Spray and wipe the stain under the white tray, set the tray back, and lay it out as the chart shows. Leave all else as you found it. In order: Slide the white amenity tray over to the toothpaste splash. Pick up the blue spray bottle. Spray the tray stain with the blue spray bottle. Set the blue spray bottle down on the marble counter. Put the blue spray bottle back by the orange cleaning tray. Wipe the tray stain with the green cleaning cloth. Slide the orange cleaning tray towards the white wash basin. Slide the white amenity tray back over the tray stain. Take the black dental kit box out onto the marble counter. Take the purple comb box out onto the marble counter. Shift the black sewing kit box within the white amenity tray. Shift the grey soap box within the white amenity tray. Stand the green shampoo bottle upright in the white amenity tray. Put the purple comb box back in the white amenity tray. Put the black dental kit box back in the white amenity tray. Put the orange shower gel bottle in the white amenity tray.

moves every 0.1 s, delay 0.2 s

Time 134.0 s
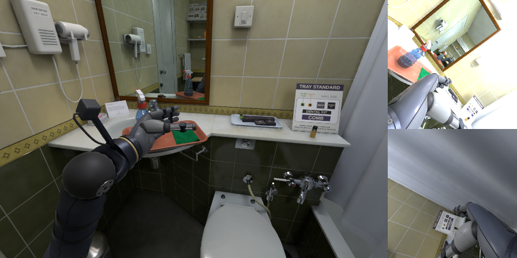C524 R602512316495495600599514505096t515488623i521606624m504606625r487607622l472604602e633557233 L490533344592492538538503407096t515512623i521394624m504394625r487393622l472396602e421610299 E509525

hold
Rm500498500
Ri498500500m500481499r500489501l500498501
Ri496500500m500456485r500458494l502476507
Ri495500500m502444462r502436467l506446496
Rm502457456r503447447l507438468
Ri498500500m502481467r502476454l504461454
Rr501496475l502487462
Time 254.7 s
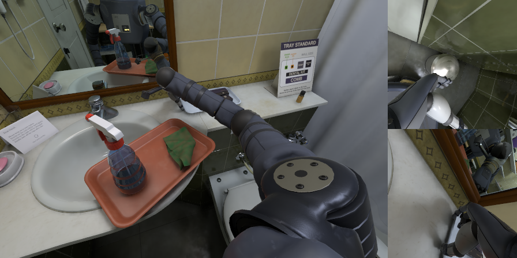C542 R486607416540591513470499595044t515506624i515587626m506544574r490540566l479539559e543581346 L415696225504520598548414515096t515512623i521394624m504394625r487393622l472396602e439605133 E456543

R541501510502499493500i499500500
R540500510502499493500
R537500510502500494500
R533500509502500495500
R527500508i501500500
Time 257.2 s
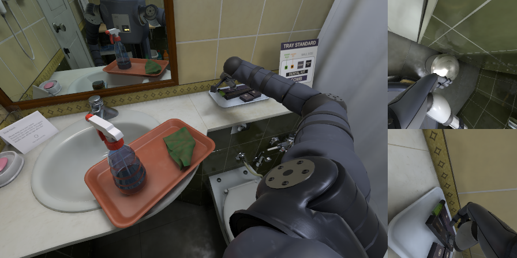C542 R547597432555579529456497590005t516532622i516560623m506544573r490540565l479539559e583561335 L415696225504520598548414515096t515512623i521394624m504394625r487393622l472396602e439605133 E456543

hold
hold
R503507500t500501500i500499500
R505514501
R506517501
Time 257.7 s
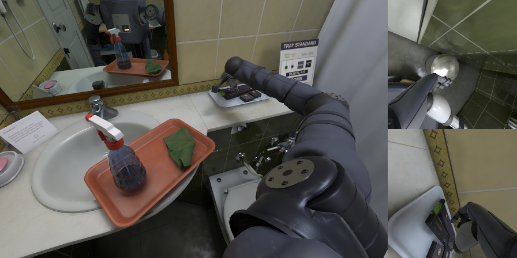C542 R547597433554579529456497590021t515522624i515571625m506544574r490540566l478539559e583561335 L415696225504520598548414515096t515512623i521394624m504394625r487393622l472396602e439605133 E456543

R505516501t500504500i500497500
R503515501t500505500i500496500
R501512501i500496500
R500507500t500504500i500496500
Rt500504500i500496500
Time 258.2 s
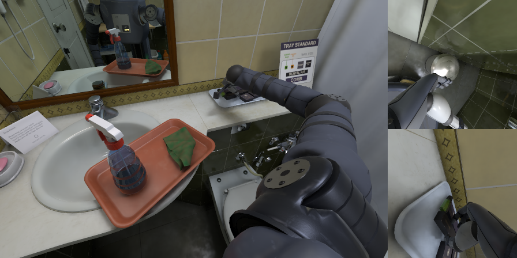C542 R550606433554579529456497590014t515526624i515568625m506544574r490540566l478539559e583562334 L415696225504520598548414515096t515512623i521394624m504394625r487393622l472396602e439605133 E456543

Rt500504500i500496500
R500500500i500497499
R500499500t501509497i501490497m500500497r500500498l500500498
R500489500t502515495i503484495r500500497l501500497
R501478499t502516495m500500497
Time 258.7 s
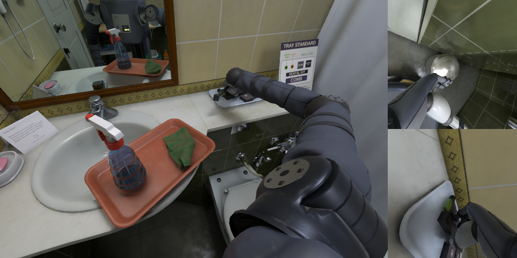C542 R550607433554579529456497590010t515529625i515565625m507544574r490540566l478539559e583562334 L415696225504520598548414515096t515512623i521394624m504394625r487393622l472396602e439605133 E456543

R505473494t502516495i503484495m500500497r500500497l501501497
R511475486499502500500t501516495m500500497r500500497
R522483475499504500500m500500497l501501498
R531492465500506500500m500500497r500500497l500500498
R535498460500506500500e522439471
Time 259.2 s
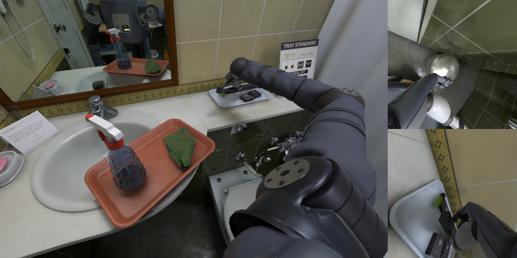C542 R555596427555579527459498591009t515530624i516565625m507544569r490540561l479540555e590551330 L415696225504520598548414515096t515512623i521394624m504394625r487393622l472396602e439605133 E456543

R534503459499506500500m500500497r500500497l500500498
R530510465499506500500
R523516473499505500500t502516495m500500497r500501498l500501498
R513521485
R505523495
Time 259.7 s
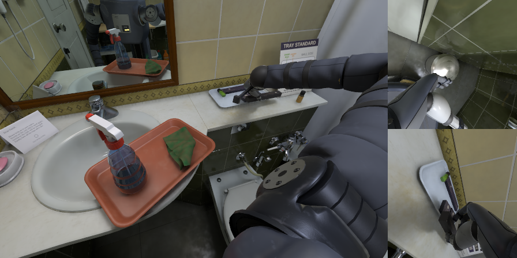C542 R571599407558579521468498595009t515531624i516565625m507544565r491540558l479540552e597527317 L415696225504520598548414515096t515512623i521394624m504394625r487393622l472396602e439605133 E456543

R500521500m500501498r499501499l500501499
R499515500
R500507499
Rt503515495r500502499
R500500500
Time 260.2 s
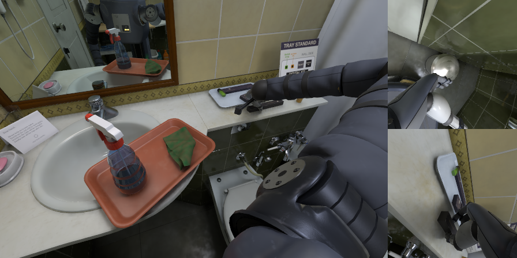C542 R573608406558579521469498595009t515531624i516565625m507545562r490541556l478542551e597529318 L415696225504520598548414515096t515512623i521394624m504394625r487393622l472396602e439605133 E456543

hold
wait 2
Rt501508498i501492498
Rt500499500i500499500
R500499500t500498500i500502500
R500496500t500498500i500503500
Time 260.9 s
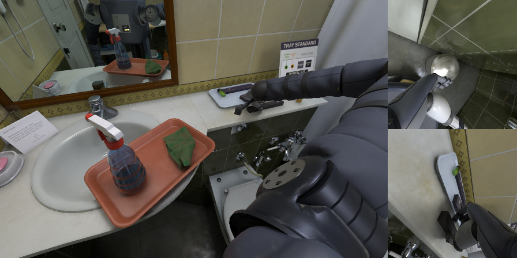C542 R573608406558579521469498595010t515529624i516565625m507545562r490543556l478542551e597529319 L415696225504520598548414515096t515512623i521394624m504394625r487393622l472396602e439605133 E456543

R500488501t500497500i500504500
R499480503t500501500i500499500
R495478513t500491500i500508500m500499503r500498502l500499502
R489482527501500501500t500491500i499508500m500499506r500499504l500499503
R484489540502500501500t500491500r500497505l501498506
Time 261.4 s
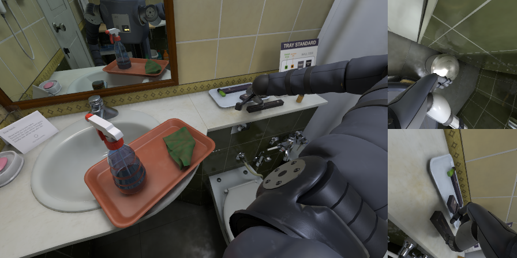C542 R572600409558579521469498595015t515526624i516568625m507545563r490543556l478542551e597528318 L415696225504520598548414515096t515512623i521394624m504394625r487393622l472396602e439605133 E456543

R481493547m500500506r500499506l500499504
R481496548502499500500m500500506
R481498548m500500505r500500504l500500502
R482501546502499500500m500500504e461556527
R483503542502499500500r500500502e457539525
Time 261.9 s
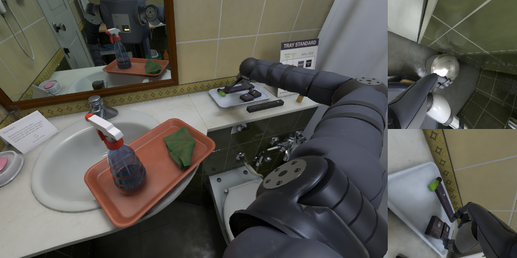C542 R562596433557579523468496595027t515517624i515576625m507544572r490540563l478540556e587555332 L415696225504520598548414515096t515512623i521394624m504394625r487393622l472396602e439605133 E456543

R486502532l500500502
R490501521503500500500r500500501
R495499512
R498500506l501499501
hold
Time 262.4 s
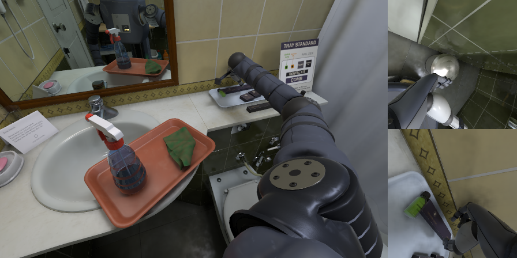C542 R556598448556579524468493595028t515517624i515576625m507544574r490540566l478540559e571568341 L415696225504520598548414515096t515512623i521394624m504394625r487393622l472396602e439605133 E456543

hold
hold
R497506499500499499500
R494513498
R494516498
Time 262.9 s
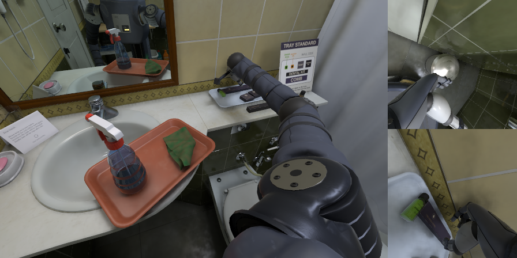C542 R556599448556579525468493594028t515517624i515576625m507544574r490540566l479539560e570568341 L415696225504520598548414515096t515512623i521394624m504394625r487393622l472396602e439605133 E456543

R496515499500499500500t500504500i500496500
R499514499t500505500i500495500
R501512500
R501507500t500504500i500495500
R500502500i500495500
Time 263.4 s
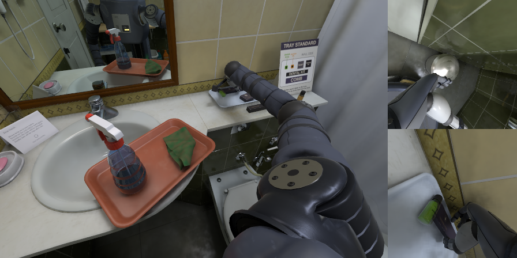C542 R554607448556578526466493594022t515521624i515572625m507544574r490540566l479539560e570571341 L415696225504520598548414515096t515512623i521394624m504394625r487393622l472396602e439605133 E456543

Rt501503500i499500500
Rt501504500i500495499m500500499l500500499
R500499500t502511498i502489497m500500497r500500497l500500498
R500489500t503516496i503482495l501500497
R499479497t502513497i502487497m500500497r500500497
